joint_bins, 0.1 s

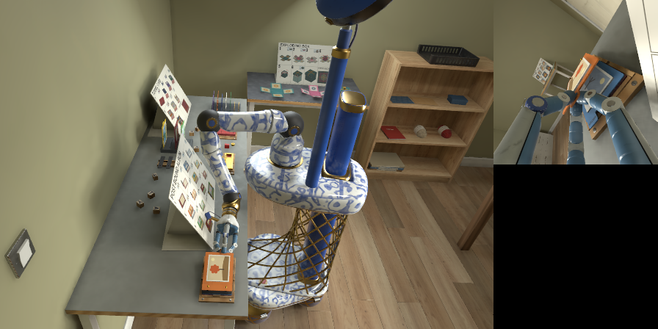R joints -21 78 24 122 123 69 -28, 226 466 60, -9 98 -15, 2 -15 -99, 0, tips 0 -8 146, 6 4 145, -5 4 146. Torso joints 592. Base. Camera 67 1292 1060, 10 -80 -59, -98 -17 7

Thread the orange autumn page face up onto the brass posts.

127 130 128 128 131 128 125 35 128 128 128 128 128 128 128 128 128 128 128 128 128
